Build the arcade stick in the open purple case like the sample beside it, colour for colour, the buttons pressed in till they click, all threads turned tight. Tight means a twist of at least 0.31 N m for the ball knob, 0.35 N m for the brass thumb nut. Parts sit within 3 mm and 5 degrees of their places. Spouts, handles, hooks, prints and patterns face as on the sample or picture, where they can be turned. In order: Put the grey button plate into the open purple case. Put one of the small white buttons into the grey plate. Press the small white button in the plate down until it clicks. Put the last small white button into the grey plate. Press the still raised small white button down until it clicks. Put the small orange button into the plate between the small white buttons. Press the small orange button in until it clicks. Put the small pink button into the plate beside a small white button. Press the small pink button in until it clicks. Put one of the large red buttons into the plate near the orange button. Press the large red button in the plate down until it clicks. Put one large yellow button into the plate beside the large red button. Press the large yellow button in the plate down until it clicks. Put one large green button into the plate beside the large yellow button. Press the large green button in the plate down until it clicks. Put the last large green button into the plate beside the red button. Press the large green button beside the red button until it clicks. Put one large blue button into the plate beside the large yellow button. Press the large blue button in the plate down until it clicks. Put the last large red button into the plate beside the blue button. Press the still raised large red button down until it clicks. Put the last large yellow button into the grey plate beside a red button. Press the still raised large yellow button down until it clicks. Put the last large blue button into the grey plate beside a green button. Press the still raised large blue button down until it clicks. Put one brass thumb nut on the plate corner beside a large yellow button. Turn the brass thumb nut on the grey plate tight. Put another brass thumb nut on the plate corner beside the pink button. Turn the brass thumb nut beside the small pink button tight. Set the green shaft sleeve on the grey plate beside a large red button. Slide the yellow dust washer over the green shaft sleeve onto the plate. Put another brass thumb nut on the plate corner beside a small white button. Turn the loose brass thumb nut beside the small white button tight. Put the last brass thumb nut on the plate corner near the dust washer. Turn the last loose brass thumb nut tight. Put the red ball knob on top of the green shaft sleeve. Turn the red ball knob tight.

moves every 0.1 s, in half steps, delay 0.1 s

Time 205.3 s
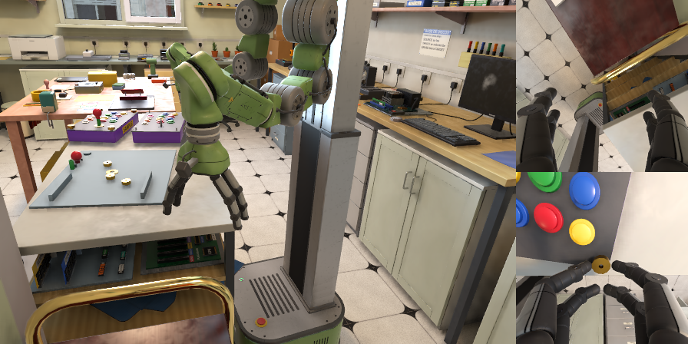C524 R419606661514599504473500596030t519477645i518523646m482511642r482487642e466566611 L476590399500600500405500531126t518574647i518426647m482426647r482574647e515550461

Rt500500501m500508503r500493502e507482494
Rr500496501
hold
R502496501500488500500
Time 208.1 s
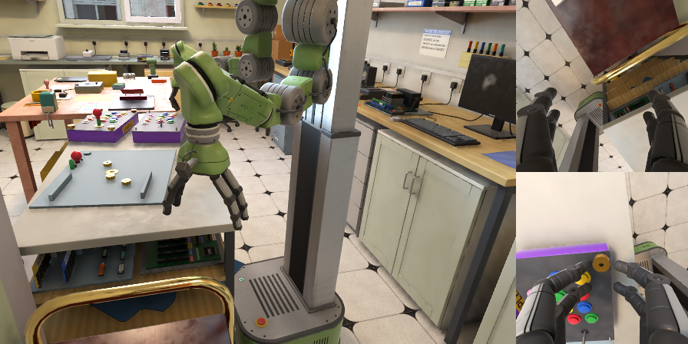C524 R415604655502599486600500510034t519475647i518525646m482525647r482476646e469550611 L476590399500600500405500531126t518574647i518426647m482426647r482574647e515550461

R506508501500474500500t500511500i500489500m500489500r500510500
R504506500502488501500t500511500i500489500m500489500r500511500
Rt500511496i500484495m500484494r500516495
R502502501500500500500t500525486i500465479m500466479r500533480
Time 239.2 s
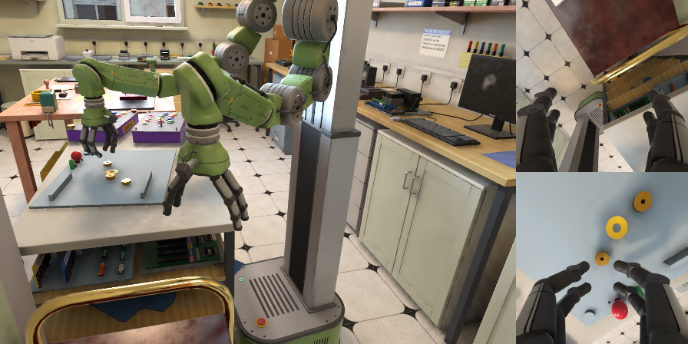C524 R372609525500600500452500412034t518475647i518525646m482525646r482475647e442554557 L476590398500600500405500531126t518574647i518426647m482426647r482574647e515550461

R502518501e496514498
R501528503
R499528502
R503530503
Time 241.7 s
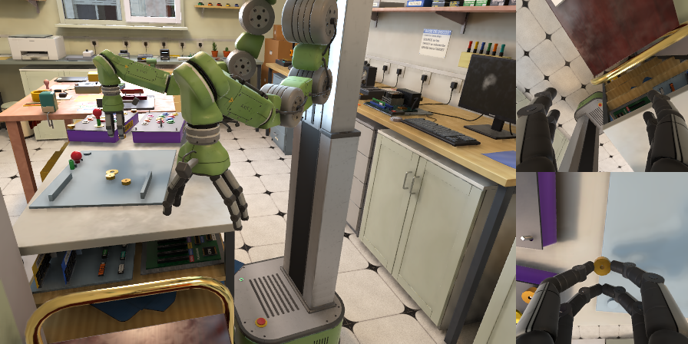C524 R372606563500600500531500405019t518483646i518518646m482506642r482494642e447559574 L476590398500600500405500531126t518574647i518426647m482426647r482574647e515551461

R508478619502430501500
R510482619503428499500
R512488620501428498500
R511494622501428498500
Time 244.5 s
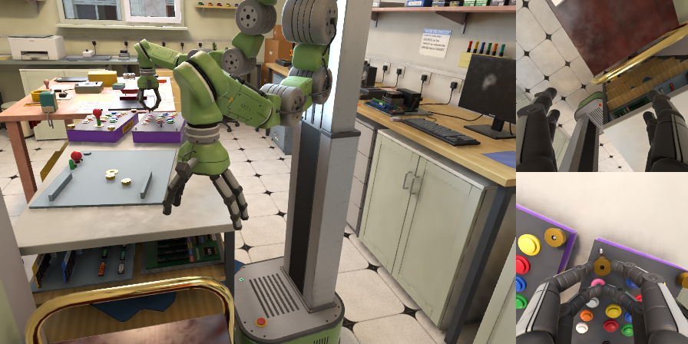C524 R378603648500600500591500542019t518483646i518518646m482506642r482494642e446545611 L476590399500600500405500531126t518574647i518426647m482426647r482574647e515551461

hold
hold
R497500507
R493500517
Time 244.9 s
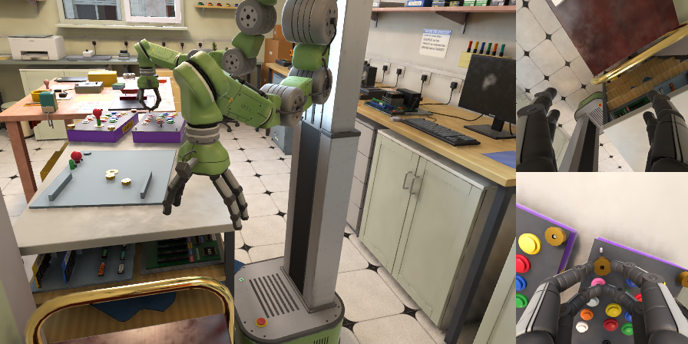C524 R378603648500600500591500542019t518483646i518518646m482506642r482494642e446545611 L476590399500600500405500531126t518574647i518426647m482426647r482574647e515551461

R492500518
R496500515
R498500510
hold
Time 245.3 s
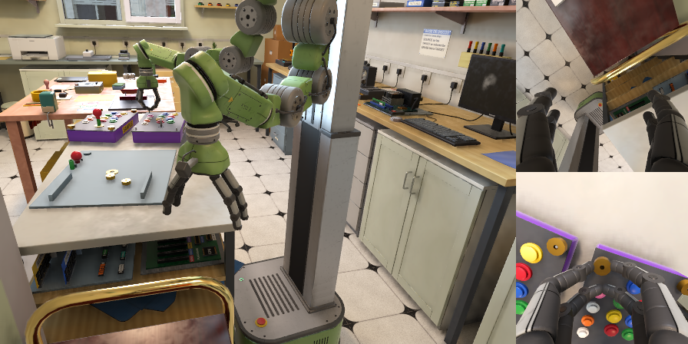C524 R376604652500600500591500542019t518483646i518518646m482506642r482494642e444543613 L476590399500600500405500531126t518574647i518426647m482426647r482574647e515551461

R503500499
R503502499
R503510499
R503514499
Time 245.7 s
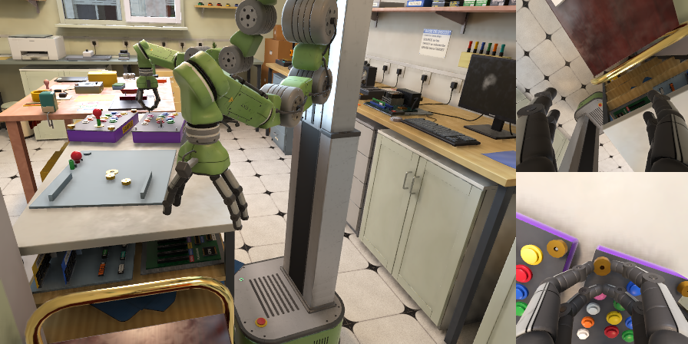C524 R376604652500600500591500542019t518483646i518518646m482506642r482494642e443543614 L476590399500600500405500531126t518574647i518426647m482426647r482574647e515551461

R503514499
hold
hold
hold
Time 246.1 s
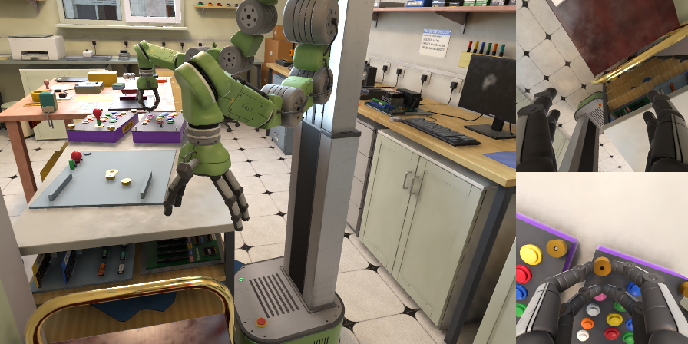C524 R376605652499600501591500542019t518483646i518518646m482506642r482494642e444543613 L476590398500600500405500531126t518574647i518426647m482426647r482574647e515551461

R502506501
R500500500
R501500498
R503502499
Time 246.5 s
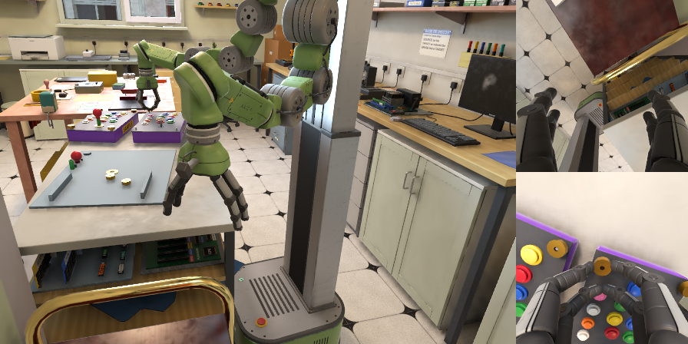C524 R376604652500600501591500542019t518483646i518518646m482506642r482494642e443543613 L476590398500600500405500531126t518574647i518426647m482426647r482574647e515551461

R505500498
R507498499
R506498501
R506498502
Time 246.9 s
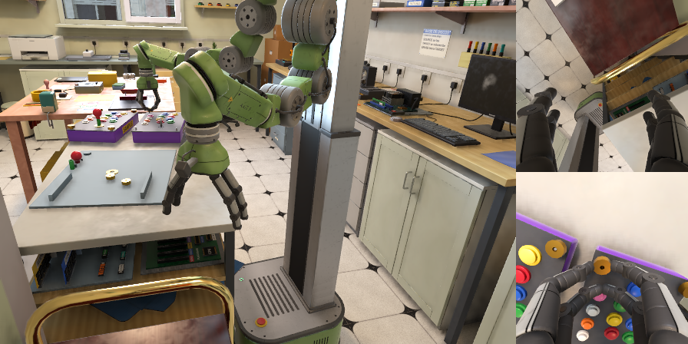C524 R377605652500600500591500542019t518483646i518518646m482506642r482494642e444543613 L476590399500600500405500531126t518574647i518426647m482426647r482574647e515551461

R504498502
R501498503
R499498502
R498498499
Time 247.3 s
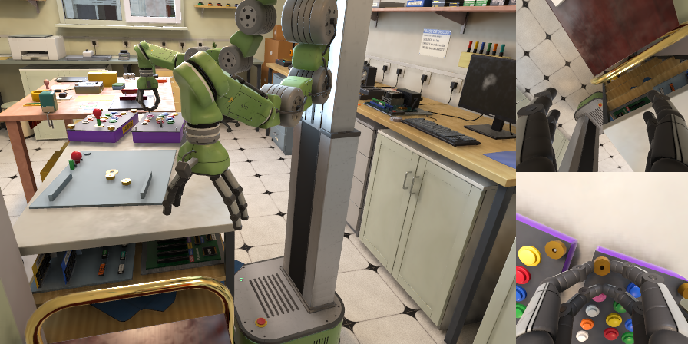C524 R376605652500600500591500542019t518483646i518518646m482506642r482494642e444543614 L476590399500600500405500531126t518574647i518426647m482426647r482574647e515551461

R500498496
hold
R503500497
R505502498
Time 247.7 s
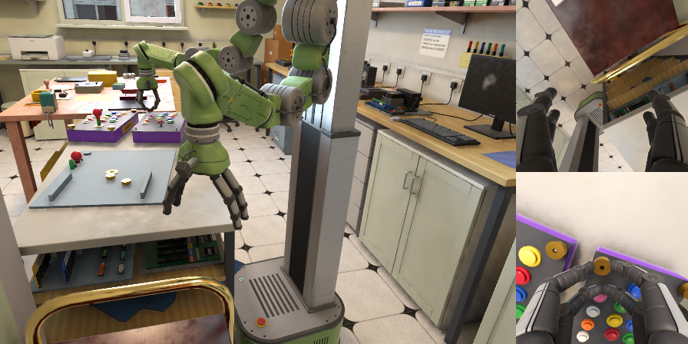C524 R376605652500600500591500542019t518483646i518518646m482506642r482494642e443543614 L476590399500600500405500531126t518574647i518426647m482426647r482574647e515551461

R505504498
R503504499
hold
R503500497
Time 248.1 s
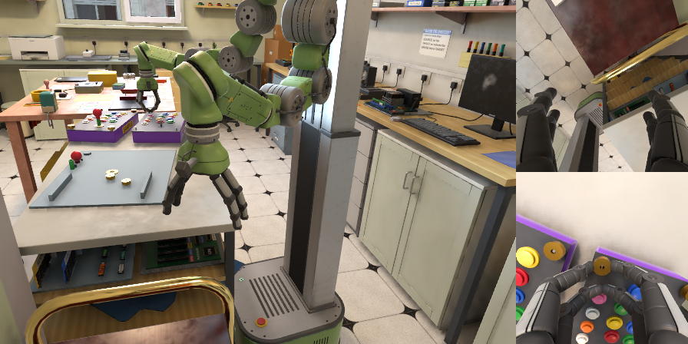C524 R376606652500600500591500542019t518483646i518518646m482506642r482494642e444544614 L476590399500600500405500531126t518574647i518426647m482426647r482574647e515551461

hold
hold
R496500494500546500500e494498499
R490500493500592500500
R485500496500616500500
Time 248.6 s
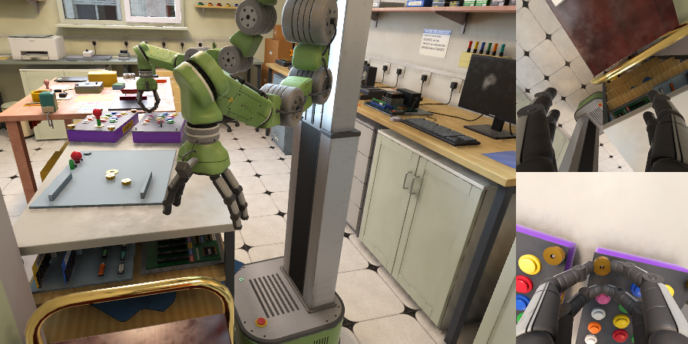C524 R375606652500600500597500523019t518483646i518518646m482506642r482494642e443544614 L476590399500600500405500531126t518574647i518426647m482426647r482574647e515551461

R485500500500620500500
R485500504499622502500
R486500507499620502500
R490500509499618502500
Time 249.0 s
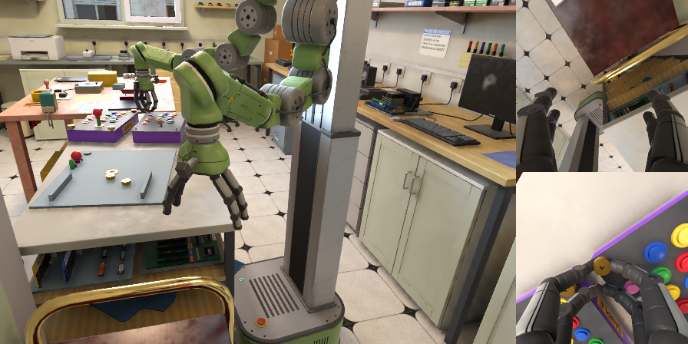C524 R372606653500600501582501443019t518483646i518518646m482506642r482494642e440544615 L476590399500600500405500531126t518574647i518426647m482426647r482574647e515551461

R493500512498620499500
R496500515498620499500
R500500515500620500500
R502500516502620501500
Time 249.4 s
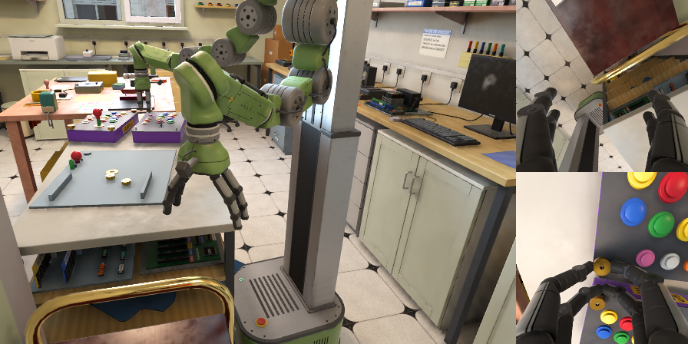C524 R370606656500600500513500401019t518483646i518518646m482506642r482494642e437543617 L476590399500600500405500531126t518574647i518426647m482426647r482574647e515551461

R506500516500620500500
R512500514499620502500
R514502513499620502500
R516502509500618500500
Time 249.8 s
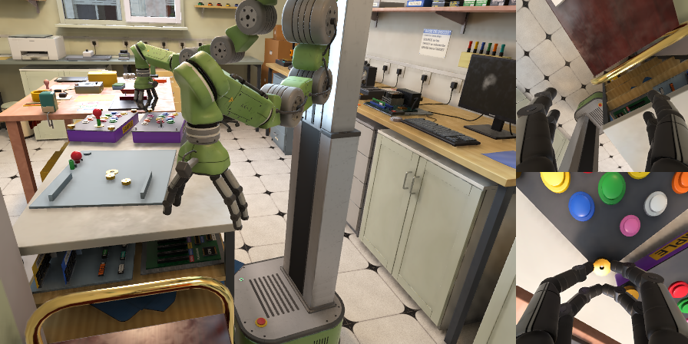C524 R371606659500600500435500424019t518483646i518518646m482506642r482494642e437544619 L476590399500600500405500531126t518574647i518426647m482426647r482574647e515551461

R518500508500618500500
R520500504500618500500
R520502500500620500500
R521502496500620500500
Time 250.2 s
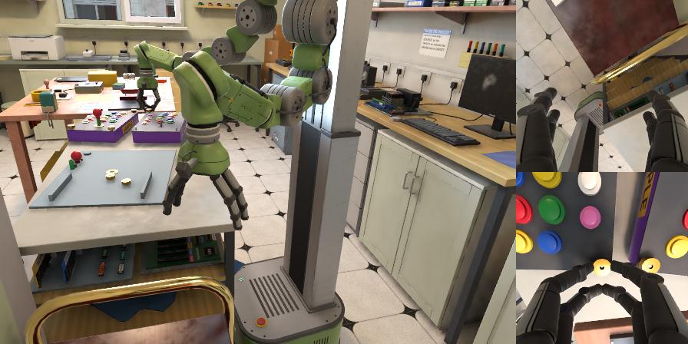C524 R375606661500600500400500498019t518483646i518518646m482506642r482494642e439548620 L476590399500600500405500531126t518574647i518426647m482426647r482574647e515551461

R518500493500614500500t500512496i500482493m500493497r500508497
R515502491500592500500t500504499i500494498m500498499r500503499
R512502492500564500500t500499500i500501500m500501500r500499500
R509502495500538500500t500499500i500501500m500501500r500499500
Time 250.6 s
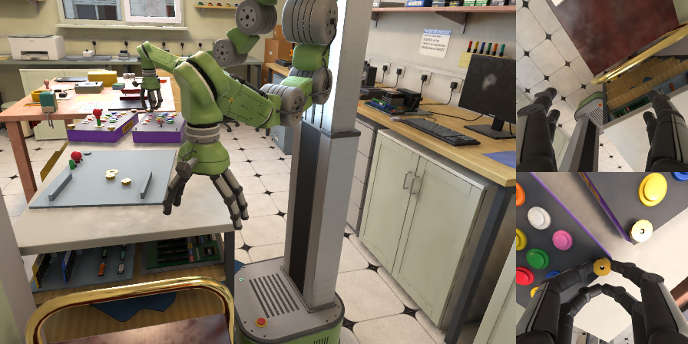C524 R377606659500600500424500564021t518483647i518519646m482506642r482494643e442552619 L476590399500600500405500531126t518574647i518426647m482426647r482574647e515551461

R505500498501522498500t500498500i500501500m500502500r500498500
R503500499501510498500t500497500i500501500m500502500r500498500
R503498499t500494500i500505500m500508501r500492501
Rt501493500i500506500m500513503r500487503
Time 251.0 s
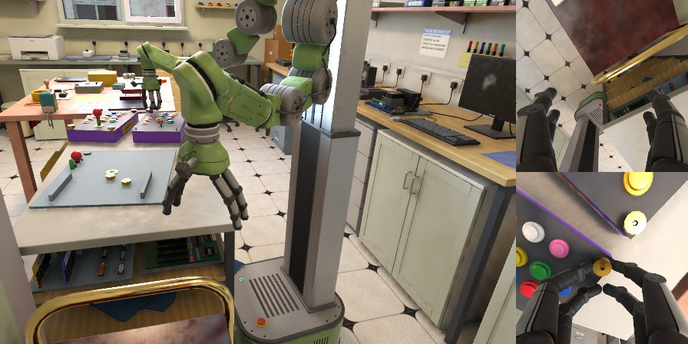C524 R378607659500600500434501575026t518480647i518521647m482508643r482491643e442553618 L476590399500600500405500531126t518574647i518426647m482426647r482574647e515551461

Rt501496500i500504500m500513503r500487503
Ri500501500m500510503r500490503
R503498499500494500500m500506502
R499498502500472500500m500504501r500496501
